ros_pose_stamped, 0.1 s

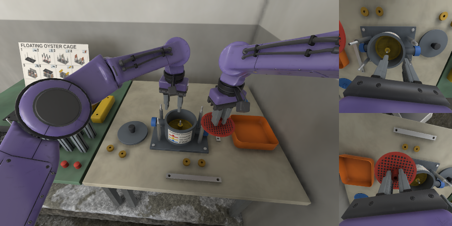R 501 -164 188, 0 1 -100, -28 96 1, 20. L 589 -9 173, 0 0 -100, 25 97 0, 40. Base. Camera 133 1 556, 74 1 -68, 1 -100 0
right_pose: {position: {x: 0.5015, y: -0.1640, z: 0.1879}, orientation: {x: -0.141, y: 0.990, z: 0.004, w: 0.001}}
right_gripper: {position: 0.0195}
left_pose: {position: {x: 0.5889, y: -0.0086, z: 0.1727}, orientation: {x: -0.126, y: -0.992, z: -0.002, w: 0.001}}
left_gripper: {position: 0.0399}
base: {forward: 0.0000, left: 0.0000, turn_left: 0.000}

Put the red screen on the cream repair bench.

right_pose: {position: {x: 0.4664, y: -0.2142, z: 0.1508}, orientation: {x: -0.141, y: 0.990, z: 0.003, w: -0.003}}
right_gripper: {position: 0.0000}
left_pose: {position: {x: 0.5877, y: -0.0412, z: 0.1705}, orientation: {x: -0.126, y: -0.992, z: 0.001, w: -0.001}}
